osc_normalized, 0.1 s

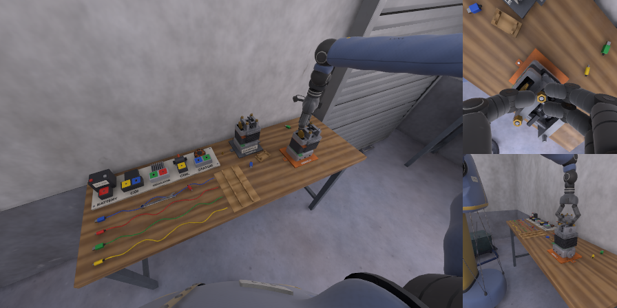R 843 -433 210, 0 0 -100, 85 -53 0, 11, tips 0 -18 159, 15 16 160, -15 16 160. Base. Head -4 47. Camera 137 -13 793, 67 -4 -74, -6 -100 0

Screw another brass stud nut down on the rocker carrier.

[-0.001, -0.003, 0.004, 0.001, 0.000, 0.243, 0.75, 0.000, 0.000, 0.000, 0.000, 0.000, 0.000, 0.000, 0.000, 0.000, 0.000, 0.000, 0.000, 0.000, 0.000]
